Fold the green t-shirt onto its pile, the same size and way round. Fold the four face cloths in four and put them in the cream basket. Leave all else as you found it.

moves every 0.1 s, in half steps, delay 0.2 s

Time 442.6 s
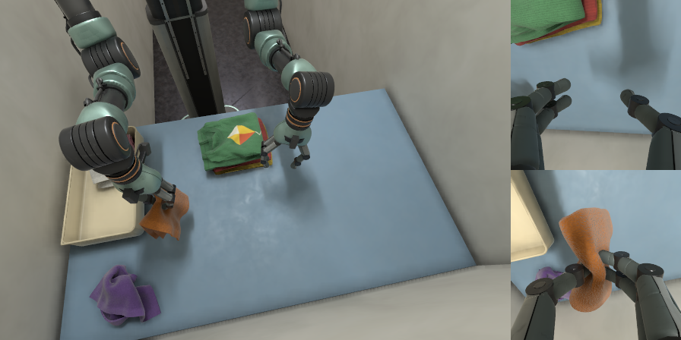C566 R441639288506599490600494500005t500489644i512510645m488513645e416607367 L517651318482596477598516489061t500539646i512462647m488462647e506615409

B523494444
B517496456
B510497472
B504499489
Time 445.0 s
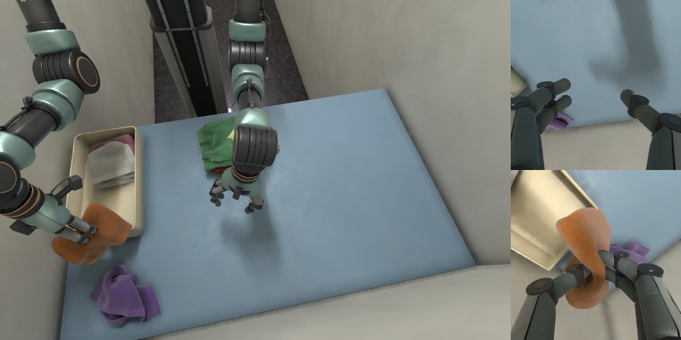C566 R404639273505599486583488445004t500490644i512510645m488512645e394606357 L488651292478596481593516468061t500539646i512462647m488462647e496616380

R484500480497540494500
R483500481498540495500
R483498481499540493500
R484498480498540492500
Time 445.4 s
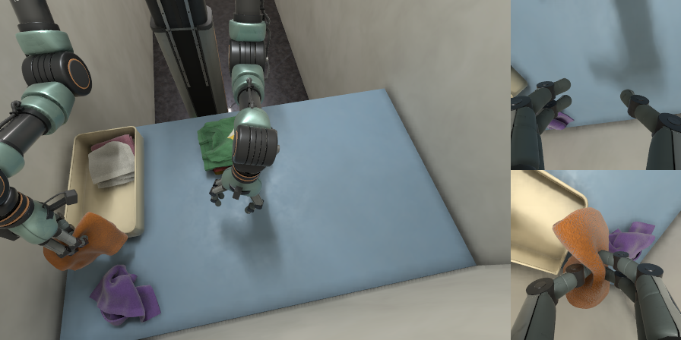C566 R401640269506599484563484424003t500490644i512509645m488511645e391604355 L488651292478596481593516468061t500539646i512462647m488462647e496616380

R483500481497540494500
R485500482498540495500
R486498481499538493500t500525485
R486498481499536493500i500480490
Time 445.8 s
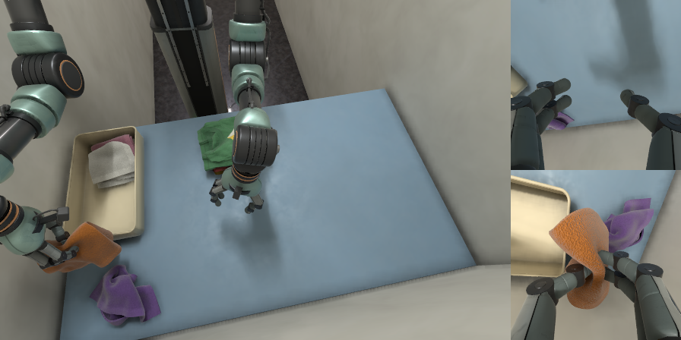C566 R397640264506598481538481410003t500490644i512509645m488511645e388603352 L488651292478596481593516468061t500539646i512462647m488462647e496616380

R490498490497524496500
R496498498498510499500
hold
hold
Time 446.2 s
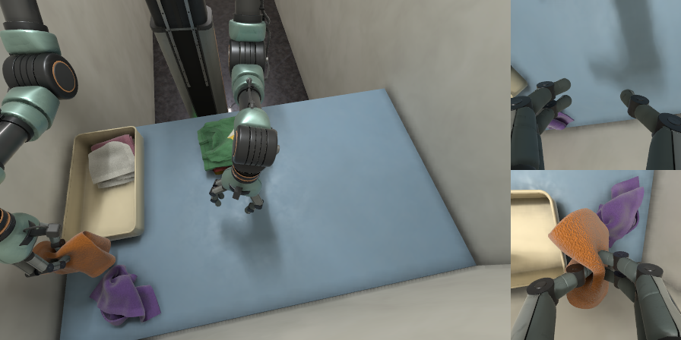C566 R395640260505598479518479404003t500490644i512509645m488511645e386601350 L488651292478596481593516468061t500539646i512462647m488462647e496616380

R501496503
hold
hold
hold
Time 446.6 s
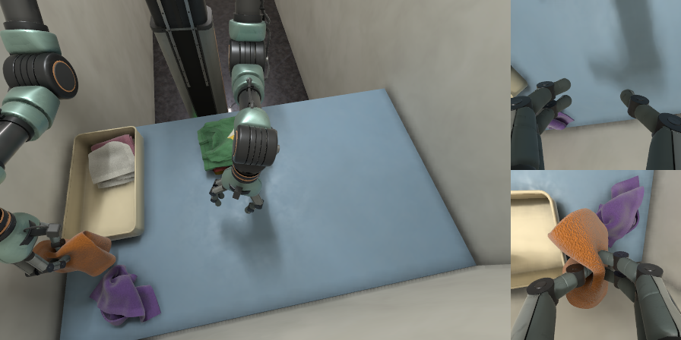C566 R395640261505598480518479404003t500490644i512509645m488511645e386601350 L488651292478596481593516468061t500539646i512462647m488462647e496616380

R501496503
hold
hold
hold
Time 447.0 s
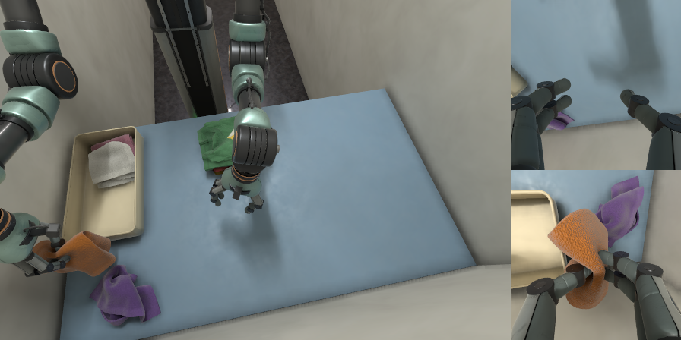C566 R395640261505598480518479404003t500490644i512509645m488511645e386601350 L488651292478596481593516468061t500539646i512462647m488462647e496616380

hold
hold
hold
hold
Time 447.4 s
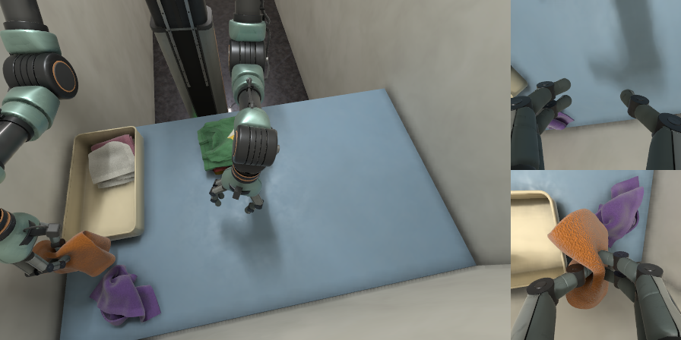C566 R395640260505598480518479404003t500490644i512509645m488511645e386601350 L488651292478596481593516468061t500539646i512462647m488462647e496616380

hold
hold
hold
hold
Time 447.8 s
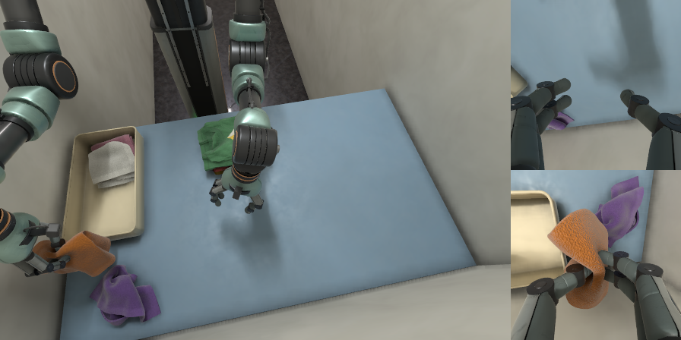C566 R395640260505598480518479404003t500490644i512509645m488511645e386601350 L488651292478596481593516468061t500539646i512462647m488462647e496616380

hold
hold
hold
hold
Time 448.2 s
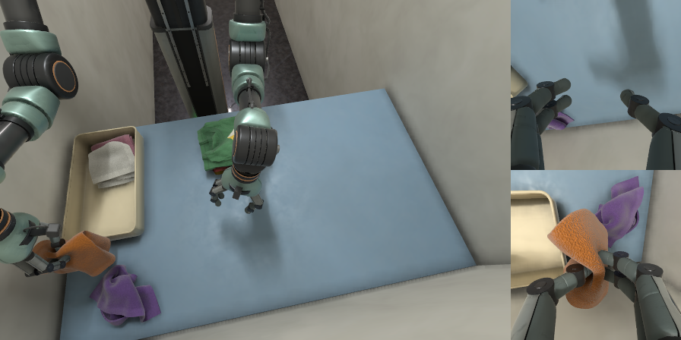C566 R395640261505598480518479404003t500490644i512509645m488511645e386601350 L488651292478596481593516468061t500539646i512462647m488462647e496616380

hold
hold
R500506496
R502516488
R502520488
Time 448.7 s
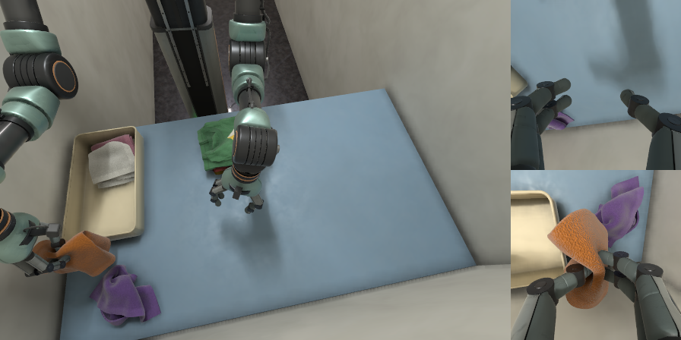C566 R395640261505598480518479404003t500490644i512509645m488511645e386601350 L488651292478596481593516468061t500539646i512462647m488462647e496616380

R502520492
R502518496
R502518501
R500516504496500498500
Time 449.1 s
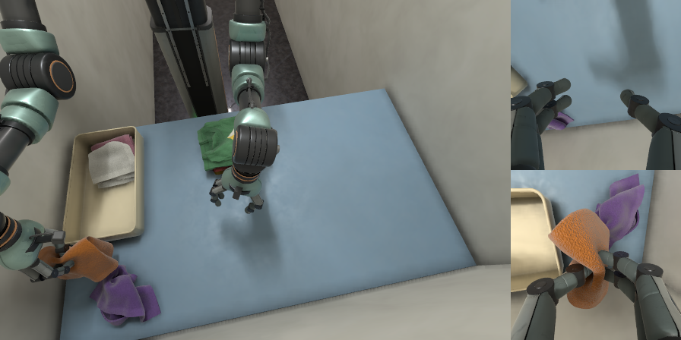C566 R395644258505598480518479404003t500490644i512509645m488511645e386599349 L488651292478596481593516468061t500539646i512462647m488462647e496616380

R498518512494500499500
R497518519494500499500
R496516523494500499500
R495514527494502499500
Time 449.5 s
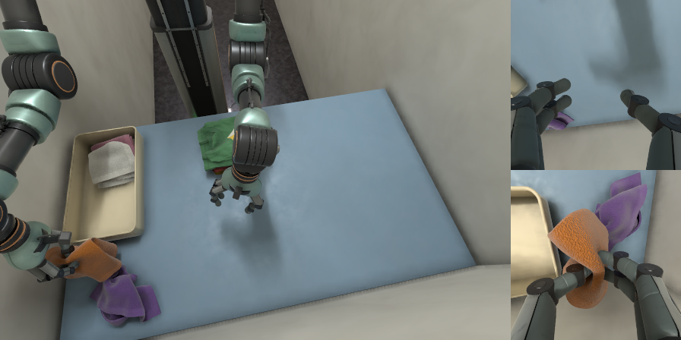C566 R395648258506597478518477404003t500490644i512509645m488511645e386601351 L488651292477596481593516468061t500539646i512462647m488462647e496616380

R494516528494502499500
R495518527
R495518527496500498500
R495518529495500497500
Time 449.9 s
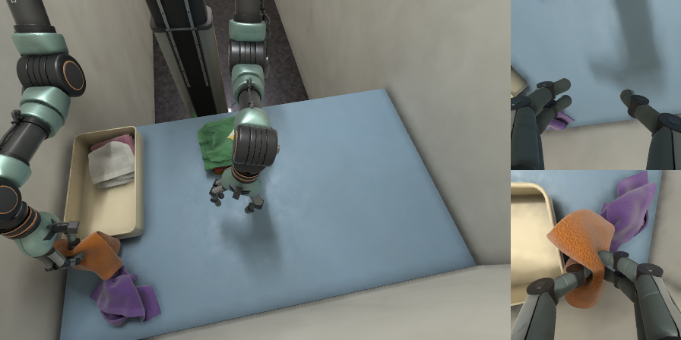C566 R394652263506596473517473405003t500490644i512509645m488511645e385607358 L488651292477596481593516468061t500539646i512462647m488462647e496616380

R494516531494500499500
R494516531496500500500i500479490
R494516531496500500500
R494516531496500498500
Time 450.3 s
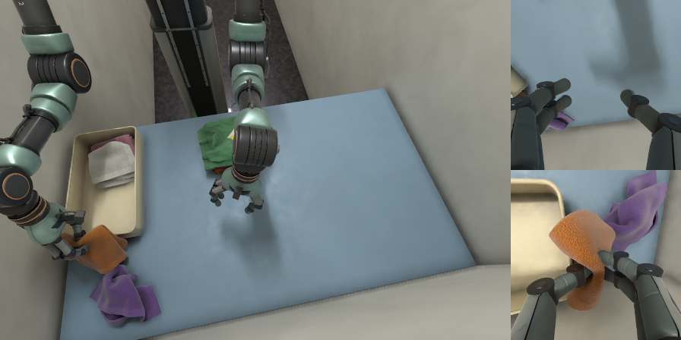C566 R393657269508595470517469406002t500491644i512509645m488511645e383612365 L488651292477596481593516468061t500539646i512462647m488462647e496616380

R494516531496500498500
R495514529m500481491
R497514530498502499500
R495512529
